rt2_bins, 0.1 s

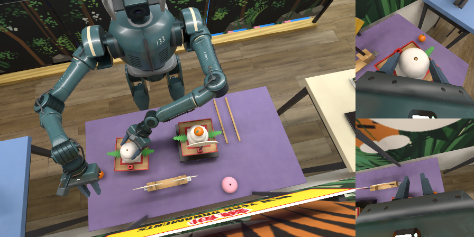R 643 -303 281, 57 0 -82, 1 -100 0, 29. L 481 -188 143, 37 -70 -61, -88 -47 1, 76. Base. Camera 705 23 1020, -35 5 -94, 21 98 -3

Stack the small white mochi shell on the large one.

0 128 128 128 128 128 128 188 128 128 125 128 128 128 83 128 128 128
